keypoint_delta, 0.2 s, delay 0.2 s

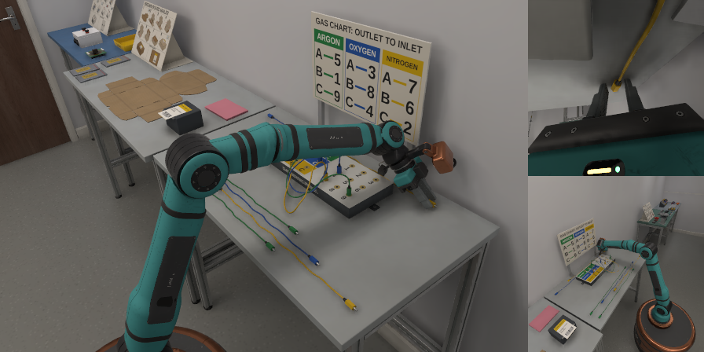R 404 821 992, 54 77 -34, 53 0 85, 29. Base. Camera 1717, -5 57 82, 100 8 0

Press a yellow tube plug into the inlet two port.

R500500500516501525485501476 B500500500
